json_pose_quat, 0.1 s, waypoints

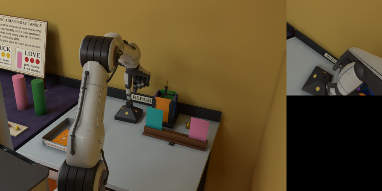R 720 256 995, -1 4 -100, 98 19 -1, 30, tips 21 31 177, 22 103 178, 9 62 105, -14 57 94, -30 56 84. Base. Camera -410 -451 1667, 77 44 -45, 51 -86 4
{"arm": {"position": [0.720, 0.256, 0.995], "rotation": [0.017, -0.638, -0.770, -0.011], "gripper": 0.030, "thumb": [0.021, 0.031, 0.177], "index": [0.022, 0.103, 0.178], "middle": [0.009, 0.062, 0.105], "ring": [-0.014, 0.057, 0.094], "little": [-0.030, 0.056, 0.084]}, "base": [0.000, 0.000, 0.000]}

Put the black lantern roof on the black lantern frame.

{"arm": {"position": [0.718, 0.270, 0.978], "rotation": [0.002, -0.635, -0.773, 0.002], "gripper": 0.029, "index": [0.021, 0.102, 0.178]}, "base": [0.000, 0.001, 0.000]}
